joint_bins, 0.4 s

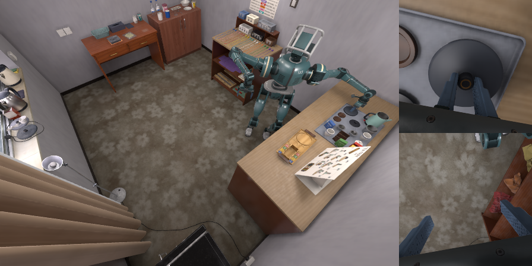R joints -8 111 12 128 109 -81 40, 325 -342 204, 0 0 -100, 0 100 0, 110. L joints 109 134 -108 82 78 -84 4, 45 706 32, 1 1 -100, -79 61 0, 25. Torso joints 368. Base. Camera 1501 -378 1298, -51 -18 -84, -30 95 -3

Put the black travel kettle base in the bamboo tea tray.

128 127 127 128 127 128 128 255 124 129 139 137 129 119 133 43 129 128 128 128
